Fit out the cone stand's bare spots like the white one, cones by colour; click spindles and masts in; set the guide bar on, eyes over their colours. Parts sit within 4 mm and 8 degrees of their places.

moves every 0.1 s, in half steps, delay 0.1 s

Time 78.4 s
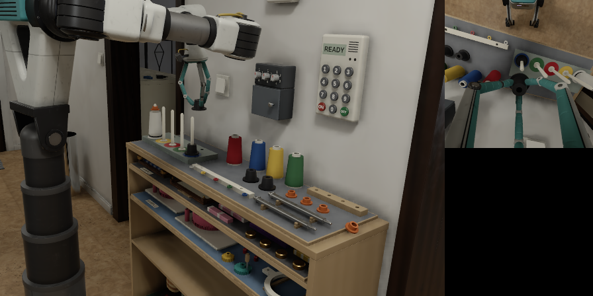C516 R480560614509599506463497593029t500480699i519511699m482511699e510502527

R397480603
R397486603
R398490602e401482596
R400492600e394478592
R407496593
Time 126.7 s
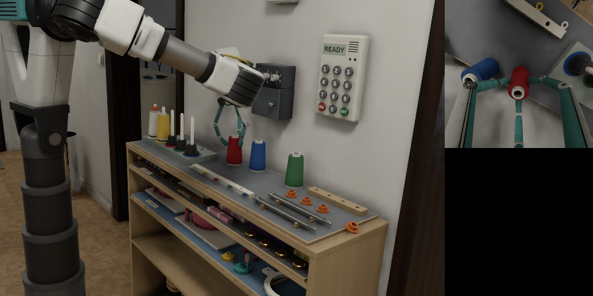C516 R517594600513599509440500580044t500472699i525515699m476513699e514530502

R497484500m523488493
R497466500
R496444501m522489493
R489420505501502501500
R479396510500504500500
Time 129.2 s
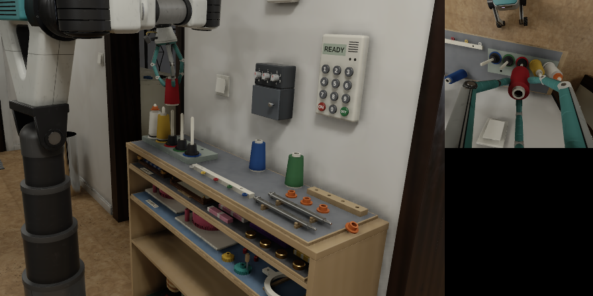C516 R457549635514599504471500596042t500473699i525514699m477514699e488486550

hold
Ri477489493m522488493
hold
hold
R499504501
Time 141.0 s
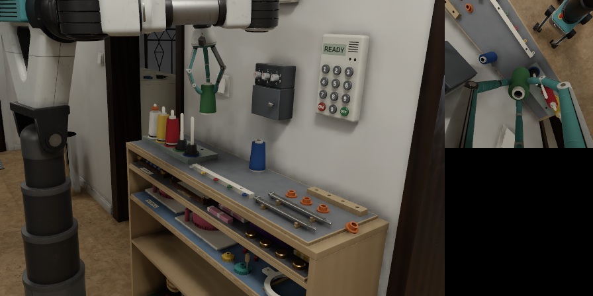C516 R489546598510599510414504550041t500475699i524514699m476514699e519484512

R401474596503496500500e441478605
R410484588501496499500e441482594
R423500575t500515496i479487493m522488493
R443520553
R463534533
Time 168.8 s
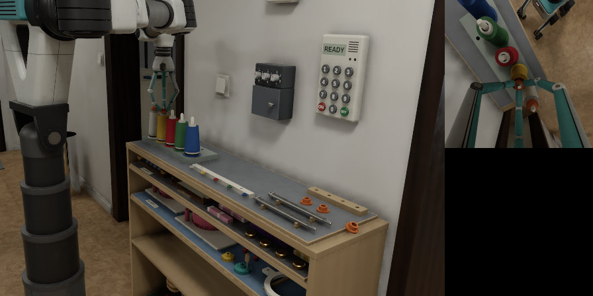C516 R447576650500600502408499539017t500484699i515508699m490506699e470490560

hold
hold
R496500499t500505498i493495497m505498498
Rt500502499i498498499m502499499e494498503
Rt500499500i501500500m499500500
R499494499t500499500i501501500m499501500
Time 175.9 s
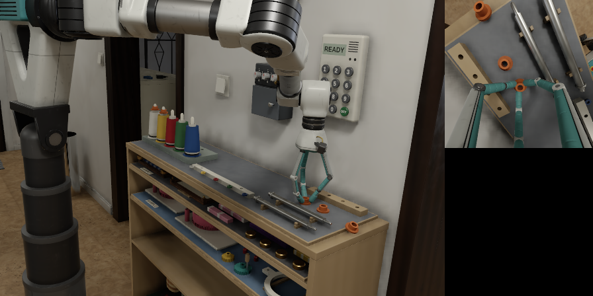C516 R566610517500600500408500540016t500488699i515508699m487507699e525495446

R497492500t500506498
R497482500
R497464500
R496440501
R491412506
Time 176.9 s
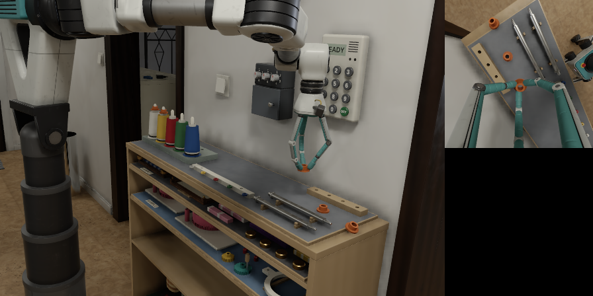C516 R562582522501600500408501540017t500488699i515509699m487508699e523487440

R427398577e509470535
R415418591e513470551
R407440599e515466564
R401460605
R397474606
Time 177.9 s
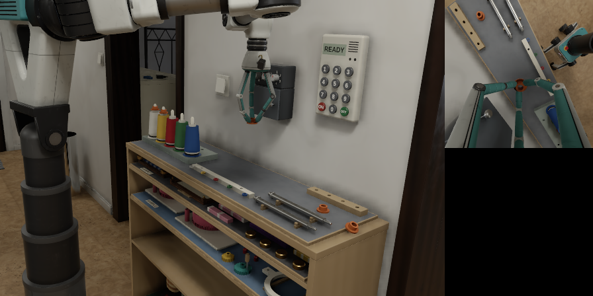C516 R525562562500600499408501540017t500488699i515509699m487508699e527476472

R397482609e490482610
R397482609e484486613
R395484610e479488613
R397484609e472490614
R397482609e464490615
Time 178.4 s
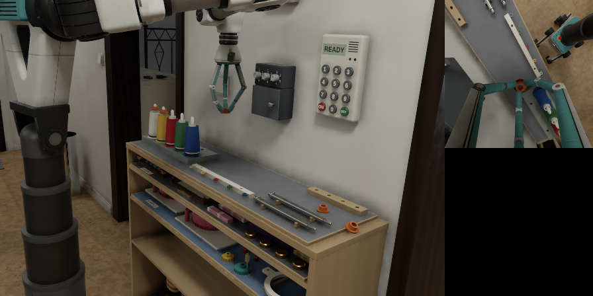C516 R504560584500600499408501540017t500488699i515509699m487508699e523473496

R397482609503500500500e459494615
R395484607e452494614
R395484607e445494612
R397484609e435496616
R397484609e429498611
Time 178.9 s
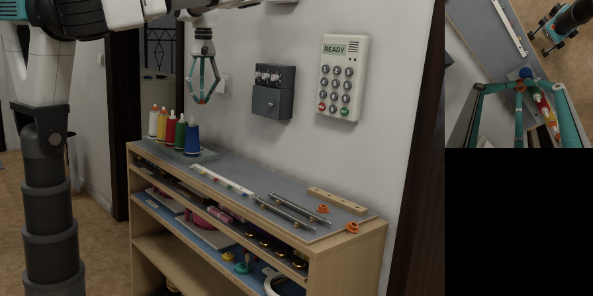C516 R485557604500600500408500540017t500488699i515509699m487508699e515471516

R395488610
R395492610
R400504603
R410520594e414526589
R427534574e427530571
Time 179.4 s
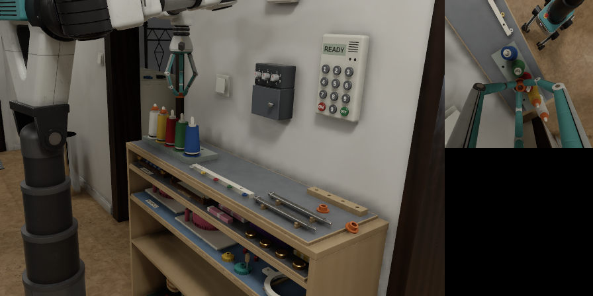C516 R463557628500600499408500540017t500488699i515509699m487508699e495473543

R451548550e448534550
R473550526e473530526
R489542511e488526514
R494526503t500505499i490495497m510497497
hold
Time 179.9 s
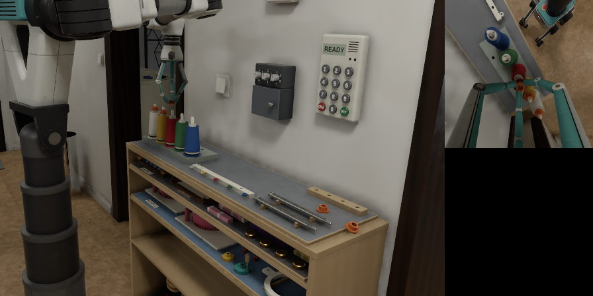C516 R457565635500600500408500540017t500488699i515509699m487508699e488478549

R496504499
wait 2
R497498500
hold
R503504500497500500500
R507512502
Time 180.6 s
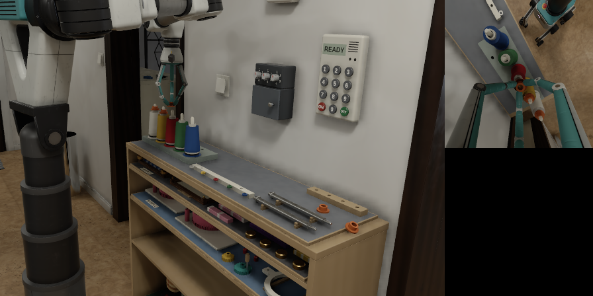C516 R457566635500600500408500540017t500488699i515508699m487508699e488479549

R507520502496500501500
R504526501i489496497m509495497
R500526500
R497524500
R497526500
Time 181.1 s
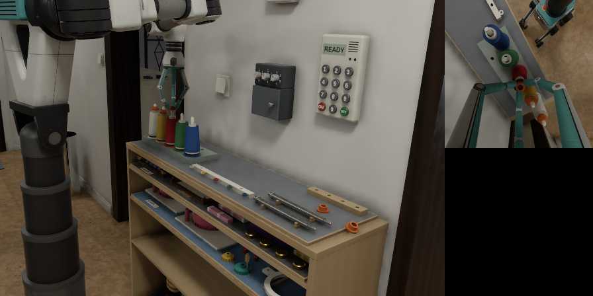C516 R458571635499600498408500540017t500488699i515509699m487508699e487482550

R496528499
R496524499
R497516500
R497508500
hold
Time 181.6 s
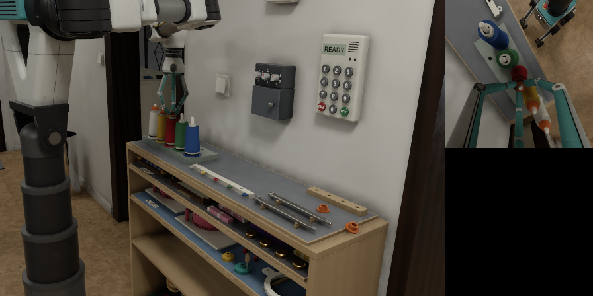C516 R458576635499600498408500540017t500488699i515509699m487508699e487485550

hold
Ri490495496m510497496
hold
hold
hold
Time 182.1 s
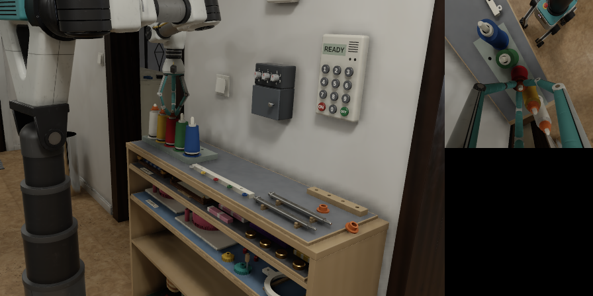C516 R458576635499600498408500540017t500488699i515509699m487508699e487485550

R499498499
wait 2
R499500499t500503499i495498499m505498499
Rt500499500i500500501m500500501
Ri501500500m499500500
R496496499t500498500i501501500m499501500
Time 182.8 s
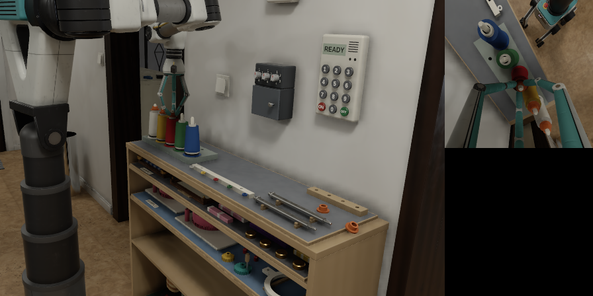C516 R458576635499600498408500540019t500487699i516509700m486509699e487485550

R497488500t500498500i502501499m498501499
R500476494t500497500i502502500m498502500
R513462479t500489500i507504500m492504500e520472483
R530454457t500484500i511507500m487507501
R555456430t500485500i511506500m488506501
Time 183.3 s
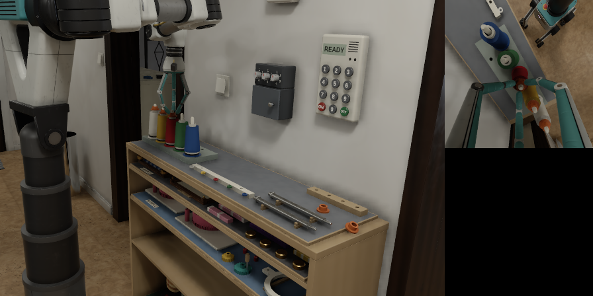C516 R460572633499600498408500540033t500479699i521512699m481512699e491482548

R573468406500500500500i506503500m494503500
R586480391i501500500e593472398
R591488384
R591490381
R591492381
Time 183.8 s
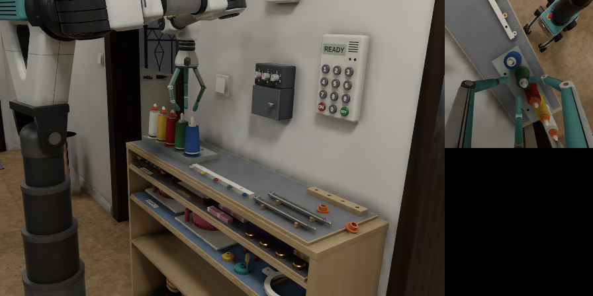C516 R476567614500600499408500540052t500467700i528516699m472516699e509476527

R592494382e568492381
R592496382e561496376
R592494382e554494369
R592494382500500500500e546498372
R592494382
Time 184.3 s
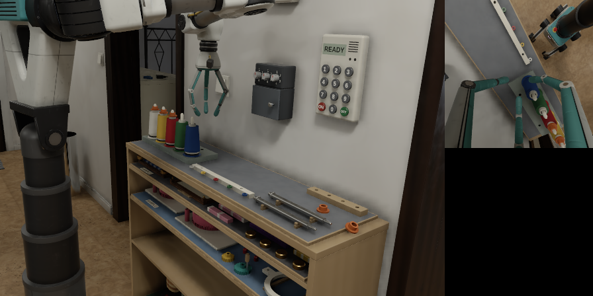C516 R496566590499600499408500540052t500467700i528516699m472516699e522475501

R594494384
R595494385
R595494385e515506371
R596494387499500499500
R596492387
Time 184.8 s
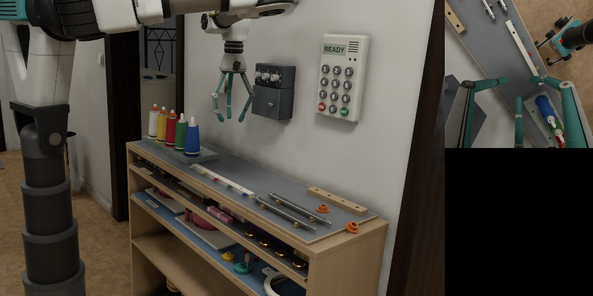C516 R516566566499600500408499540052t500467700i528516699m472516699e527476474

R598492388
R599494390
R601494391e486514394
R601494391
R602492390
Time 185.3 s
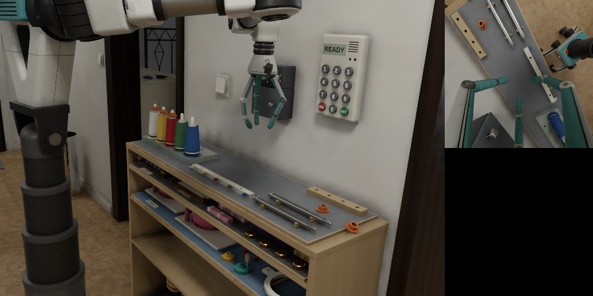C516 R537565544499600500408499540052t500467699i528516699m472516699e526479452

R599494390
R601500391500500497500
R599510392
R598528394e481522446
R592548399e484518457
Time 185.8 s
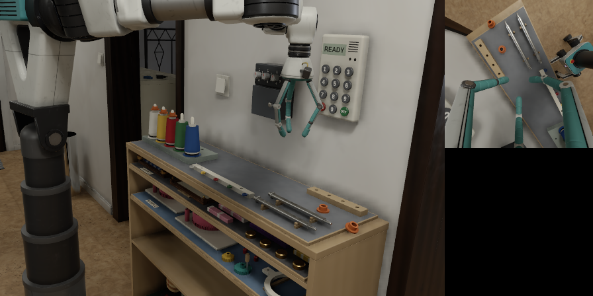C516 R556565524500600500408500540052t500467699i528516699m472516699e522483439

R580576411
R566598427
R547612446
R532614464
R514602480501498499500
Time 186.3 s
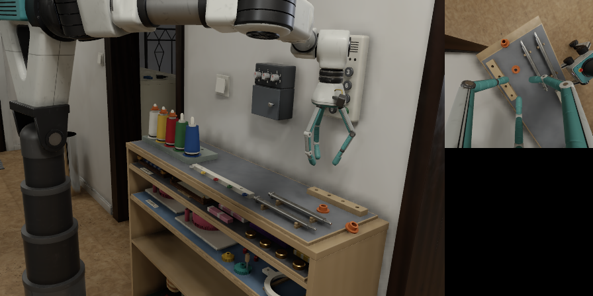C516 R574583506500600500408500540052t500467700i528516699m472516699e521489434

R504584490
R500560497
R497540500e507504516
hold
R497506500
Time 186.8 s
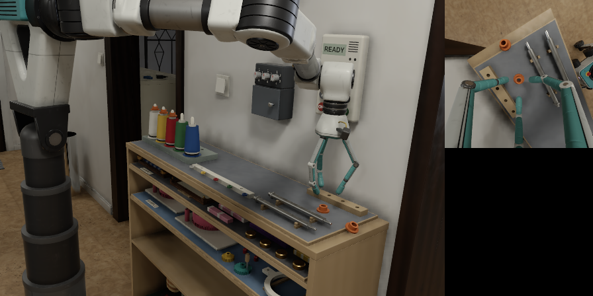C516 R576599504500600500408500539052t500467700i528516699m472516699e522491437

hold
hold
hold
R497504500t500505500i496498500m504498500
R496512501
R497528503499502499500t500505500i496498500
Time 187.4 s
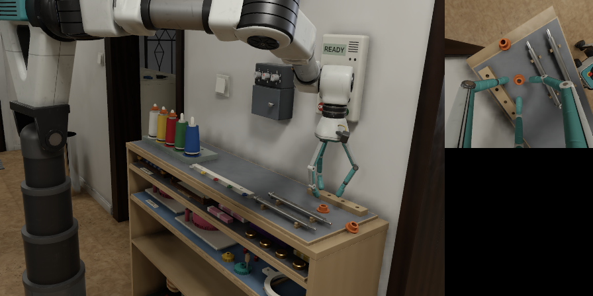C516 R576600504500600500408500539048t500470699i527515699m474515699e522491437

R497540503t500505500i496498500m503498500
R497546503t500505500i496498500m503498500
R497542500t500505500i496498500m503498500
R496532499t500505500i496498500m503498500
R497520500t500505500i496498500m503498500
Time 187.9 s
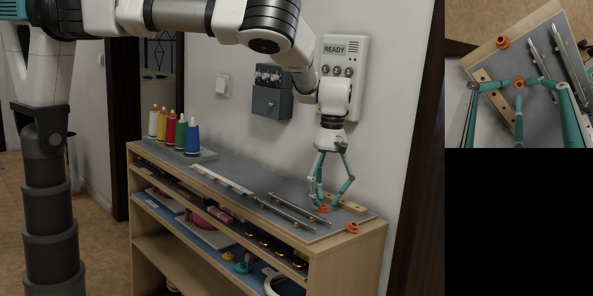C516 R576608505500600500408500540034t500478699i520512699m479512699e523493441

R497510500500500500500t500505500i496498500m503498500
Rt500505500i496497500m503498500
R497498500t500505500i496497500m503498500
Rt500505500i496498500m503498500
Rt500505500i496498500m503498500
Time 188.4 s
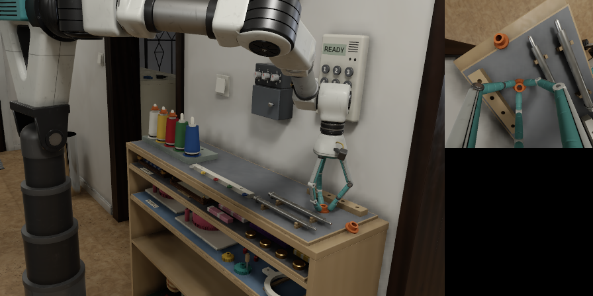C516 R576610505500600500408500540021t500486700i515509699m483510699e523494442

Rt500502499i497498499
Rt500506497i492495497m508496497
Rt500509496i488493495m511494496
Rt500509497i488493496m512493496
Rt500510497i487493495m513492495
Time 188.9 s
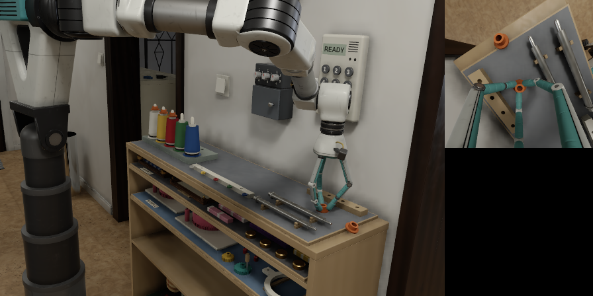C516 R576610505500600500408500540017t500488699i513507699m485509699e523494442

R494490500
R496482501
R487470510t500509497
R471460528
R450454552t500505499i491497498m509494497
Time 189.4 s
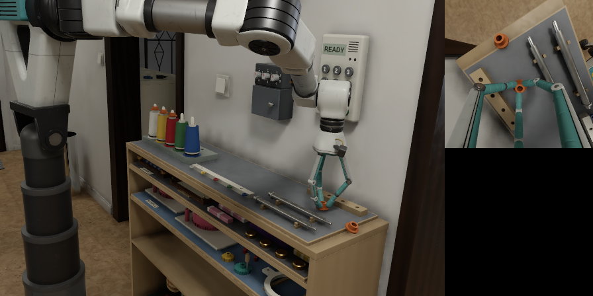C516 R575607506500600500408500540016t500489698i513507699m485509699e523493440

R430452574e505484514
R414450589e510482527
R405450601t500506498
R400450603
R398452605
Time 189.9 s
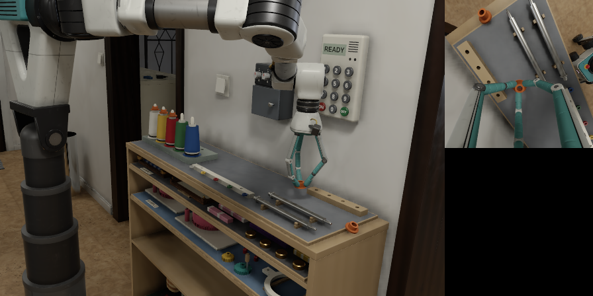C516 R558598523501600500408501540017t500488699i513508699m484508699e525490445

R397452606e515484558
R398450607e515482564
R400450606e513478574
R400448606e512480578
R400448603i492495497m510495497e509478581
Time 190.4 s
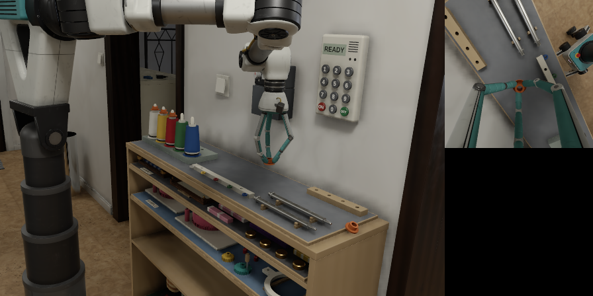C516 R538588545501600499408501540017t500488699i513508699m484508699e527486459

R401446605501500501500e506478586
R400446603e502472591
R401444602
R401444602
R401446605
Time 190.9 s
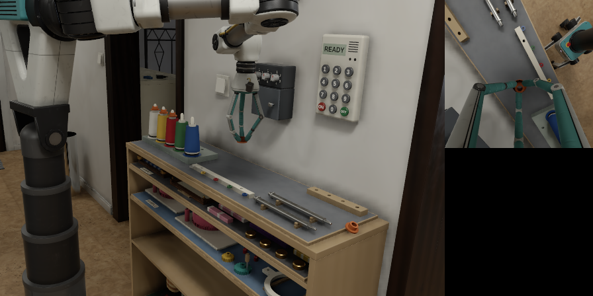C516 R518577566500600500408500540017t500488699i513507699m485509699e528480478

R400448606e483478606
R400452606e476474610
R398454605e470476610
R397454606e463476611
R397456606e456480613
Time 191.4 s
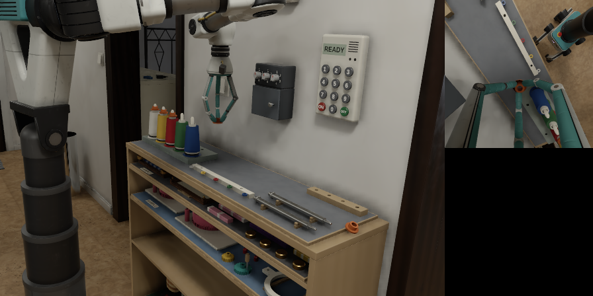C516 R498568588500600500408500540017t500488699i513507699m485509699e522475502

R398458607e450482610
R400460606i491496497e443486611
R400462606e438490608
R404472599e435496602
R411484589e438504588
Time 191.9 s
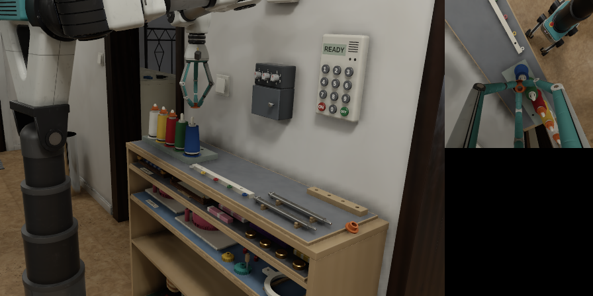C516 R478560610500600499408500540017t500488699i513508699m485509699e510472525

R428504573e448512570
R450524549
R471536528
R486534511503500500500
R494524503
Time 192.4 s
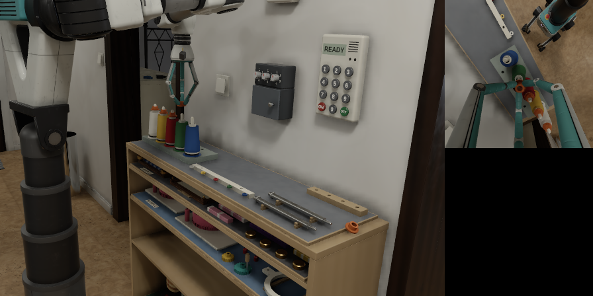C516 R468564620500600500408500540017t500488699i513508699m485509699e502475536

R497512500
R497504500
Rt500505498m510494496
hold
hold
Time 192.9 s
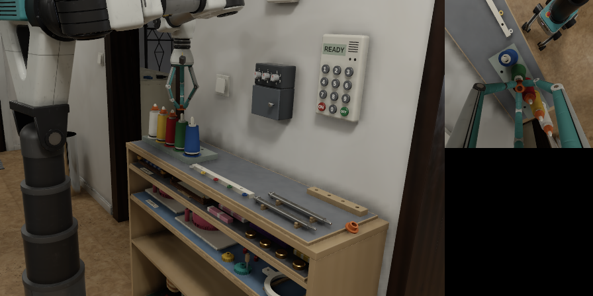C516 R468566620500600501408500540017t500488699i513507699m485508699e502476536

R500504500499500501500
R503512500497500503500
R503520500
R500524500
R499526499499500501500
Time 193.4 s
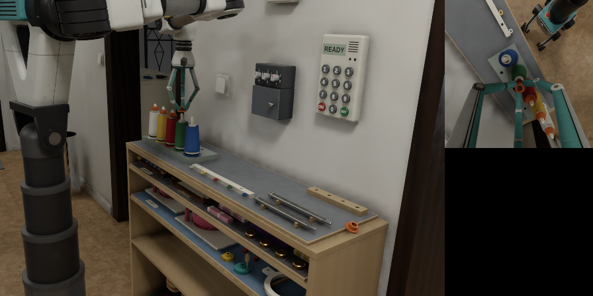C516 R469569620498600499408499540017t500488699i513507699m485508699e502478536

R497524500
R497526500
R497528500
R496524499
R496516499e499504501
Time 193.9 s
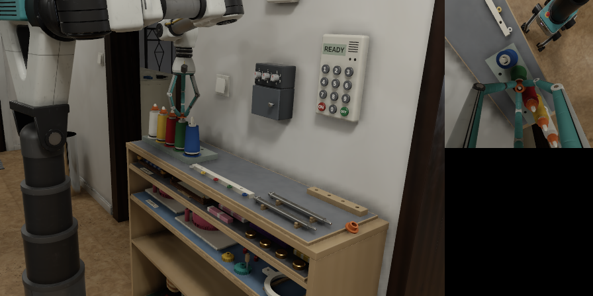C516 R469575620498600499408498540017t500488699i513507699m485508699e502482537

R497508500
hold
hold
hold
Rt500504499i493497497m508496497
R496500499t500501500i498499499m503499499
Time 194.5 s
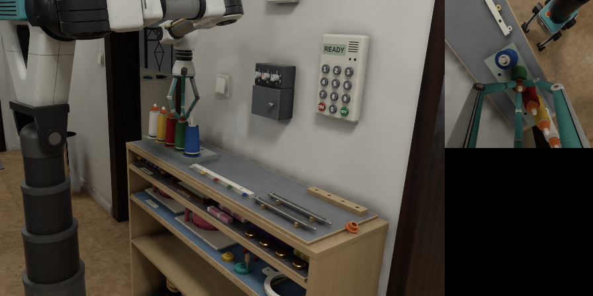C516 R469576620498600499408498540017t500488699i513507699m485508699e502481537

R496498499t500499500i501500500m499500500
R497496500t500499500i501501500m499501500
R499486499t500498500i502501500m498501500
R500474497t500498500i502501500m498501500
R509456486t500493500i505503500m495503500
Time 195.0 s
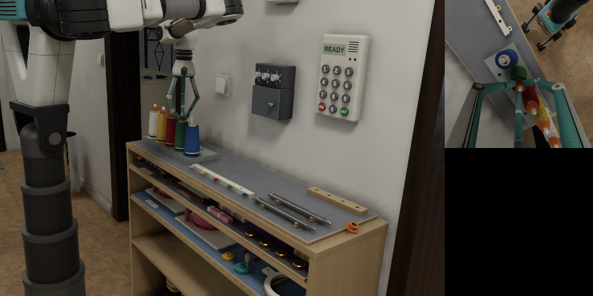C516 R469575620498600499408499540022t500485699i515509699m482510699e502481537

R522444471t500487500i509506500m491506500
R545446443t500484500i512507500m488507500
R566458416503498500500m492505500e564470408
R582476398504496501500m497502500e575484382
R589492388506494503500m501500500e575492368
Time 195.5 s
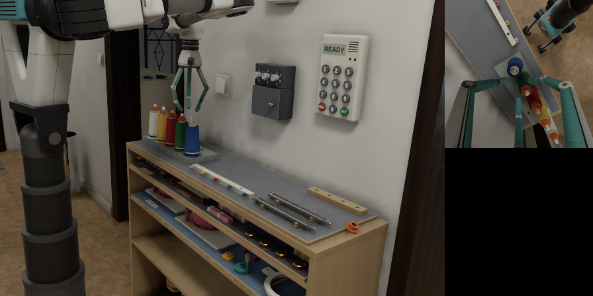C516 R479566608498600501408498539053t500468699i528516699m470517699e512475523

R592506385507494504500e570506362
R592514385507494504500e563516355
R592518385508494506500e553520354
R589522385508494506500e543526352
R589524385508494506500e532522352
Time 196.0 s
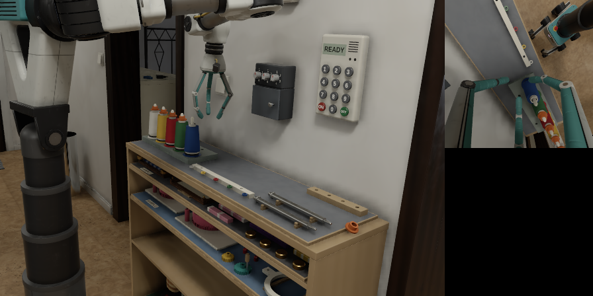C516 R496568588495600506407493535053t500468699i528516699m471517699e523476500

R589524385508494503500
R591522387508494503500
R592522385508494503500
R592524385508494503500
R594524387508494503500e486526365
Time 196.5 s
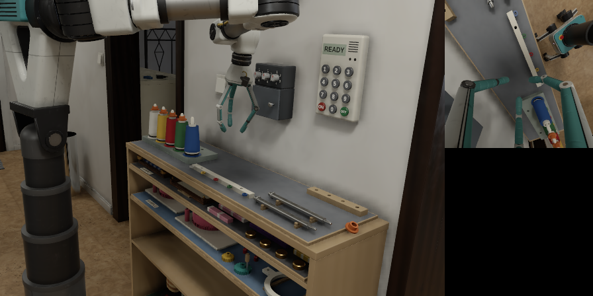C516 R518574563491599513406487530053t500468699i528516699m471517699e528483463

R591524387508492503500e480522380
R591522387507492504500e475518385
R591524387510494504500e472522394
R592524385510494504500e470520403
R592524385508494503500
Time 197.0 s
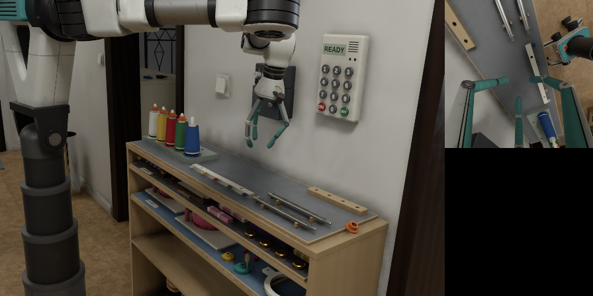C516 R537579540486597519405482524053t500468699i528516699m471517699e523487440

R592522385508494503500
R591522387508494503500
R592522385508494503500
R592522385508494503500
R592524385507494504500
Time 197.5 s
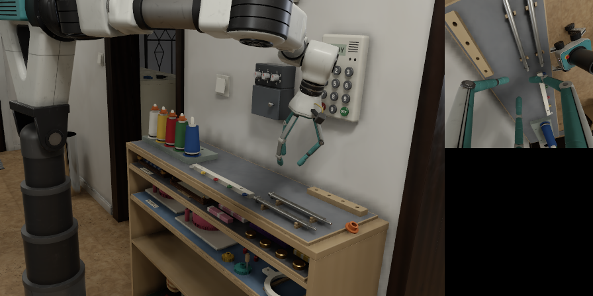C516 R554584519483596524404478519053t500468699i528516699m471517699e518490428

R591524387508494506500
R592522388510494504500
R592522388508492503500
R591522387508492503500e518504533
R588522389507494502500e526506550
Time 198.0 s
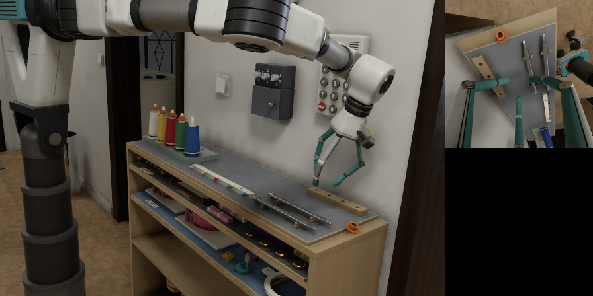C516 R576590494477593530405473513053t500468699i528516699m471517699e517492426

R586520394507496502500e532510567
R575522408
R562526423
R539532448
R520536472499498499500
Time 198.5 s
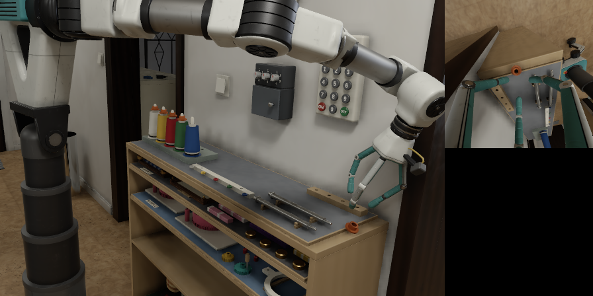C516 R591596477475591533405471510053t500468699i528516699m471517699e522495439

R503532492
R494526500
R491514503
hold
hold
